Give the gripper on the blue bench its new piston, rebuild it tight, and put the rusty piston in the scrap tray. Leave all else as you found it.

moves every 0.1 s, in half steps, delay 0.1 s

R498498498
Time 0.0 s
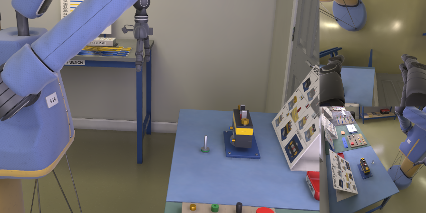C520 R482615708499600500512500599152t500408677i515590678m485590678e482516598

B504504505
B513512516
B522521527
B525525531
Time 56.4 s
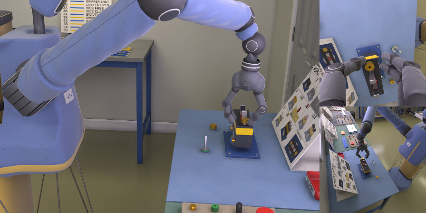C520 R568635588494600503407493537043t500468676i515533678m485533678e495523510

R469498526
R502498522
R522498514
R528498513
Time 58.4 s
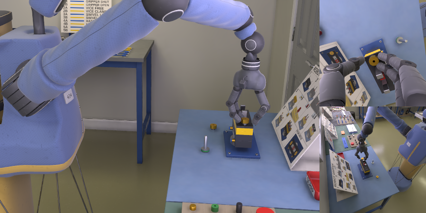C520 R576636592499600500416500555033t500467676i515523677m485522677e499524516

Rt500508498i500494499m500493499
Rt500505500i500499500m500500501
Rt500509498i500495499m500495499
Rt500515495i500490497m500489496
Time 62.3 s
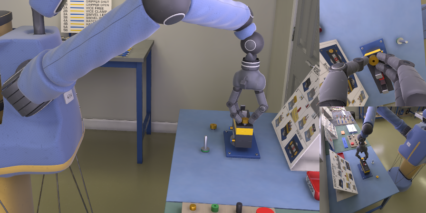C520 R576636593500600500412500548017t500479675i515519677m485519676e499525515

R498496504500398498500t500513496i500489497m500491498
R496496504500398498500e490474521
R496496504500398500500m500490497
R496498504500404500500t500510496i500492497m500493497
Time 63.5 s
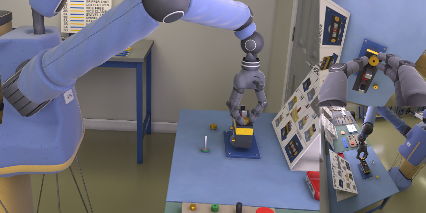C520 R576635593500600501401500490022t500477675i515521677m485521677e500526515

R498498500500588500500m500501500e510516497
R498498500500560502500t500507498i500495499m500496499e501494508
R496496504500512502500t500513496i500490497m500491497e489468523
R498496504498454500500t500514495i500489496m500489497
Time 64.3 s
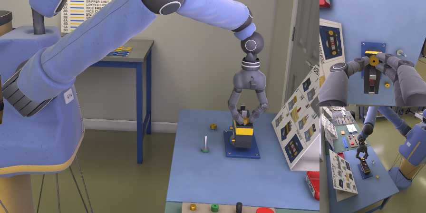C520 R576636593500600500400500492015t500481675i515519677m485518677e497519520

R496496504500402500500t500511496i500491497m500492497
R496496502500422498500t500505499i500496499m500496499e497492508
R498498502500454498500t500499500i500501500m500501500e509518487
R498498500500510500500t500499500i500502500m500502500e523542471
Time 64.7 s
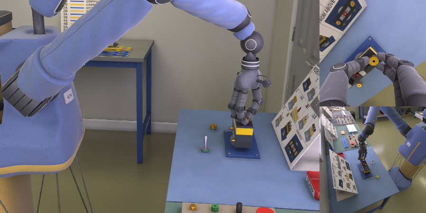C520 R575635593500600500422500438016t500480675i515519677m485519677e495515523

R500498500500566500500t500498500i500502500m500502500e525546471
R500498500500596500500
R498496502500602500500
R496496500500602500500e515530486
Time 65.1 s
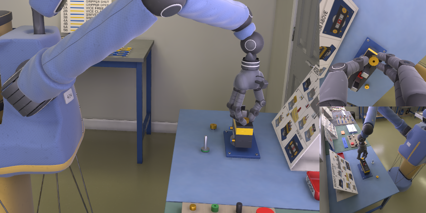C520 R576636593500600500405500468021t500478676i515521677m485521677e498523517

R498498500500604500500
R498498500500594500500t500499501m500502501e511522491
R498498500500566500500t500506499i500496499m500497500e502500502
R496496502500524500500t500512495i500490497m500491497e493482513
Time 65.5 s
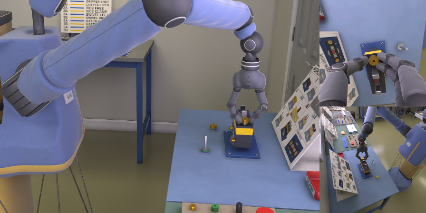C520 R576636593500600500408500540022t500477676i515521677m485521677e501528514

R496496504500466500500t500516494i500488496m500488496
R498496504500418500500e492476519
R498496504500398500500i500489496
R496496504500396500500
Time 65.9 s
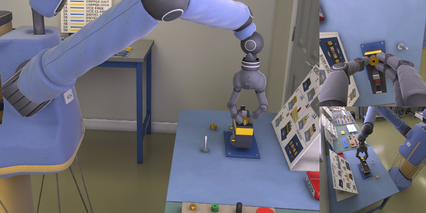C520 R576636593500600500401500515015t500481675i515519677m485518676e498521518

R496496504500396500500i500487496e488474521
R496496502500396498500t500514494i500485495m500495498
R498494498500414498500e493486511
R500494496500444500500t500514494i500481493m500499500e506508495
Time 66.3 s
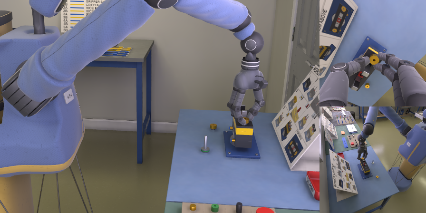C520 R575636594500600500417500445013t500481675i515522678m485512675e495516522

R502492496500472500500e509516489
R502486496500488498500
R502486498
hold
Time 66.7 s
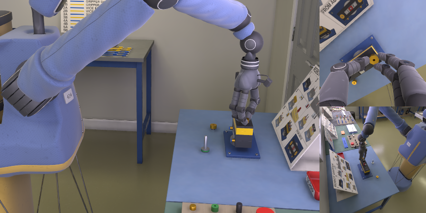C520 R575635594500600500428500430014t500481675i515521678m485514676e496518521

hold
R500492500
hold
R500494500
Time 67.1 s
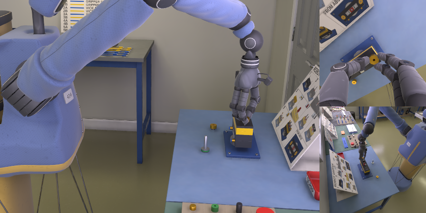C520 R575634594500600500429500430014t500481675i515521678m485514676e496517520

R500490500
R500486500
R500482500
R484482498
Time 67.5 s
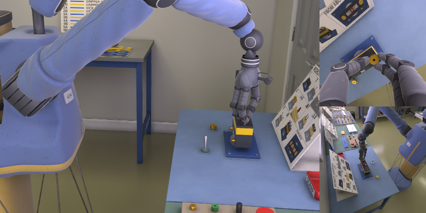C520 R575633593500600500429500430014t500481675i515521678m485514676e495517520

R461482490498500500500
R438500483
R423530477498500500500
R421554475496500500500
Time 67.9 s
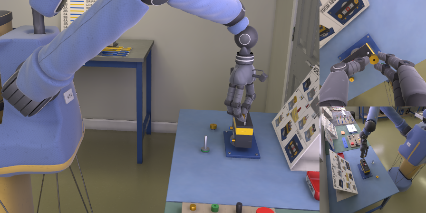C520 R568631591500600500429500430014t500481675i515521678m485514676e491515515

R425566476496500500500e493522457
R431576480e500528462
R438582483498500500500
R454576487i500481492m500498500e520550467
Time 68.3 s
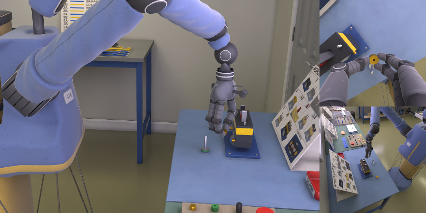C520 R551648585501600497429499430014t500481675i515521678m485514676e490521504

R473558495e527560469
R488536499e523552475
R494516501e513530488
Re506510497
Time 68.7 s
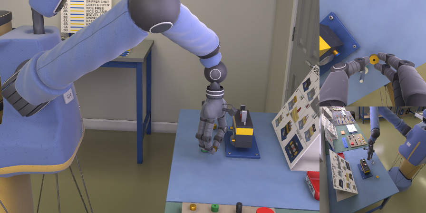C520 R546659583501600497429498430014t500481675i515521678m485514676e493530500

hold
hold
hold
R500512500503500506500
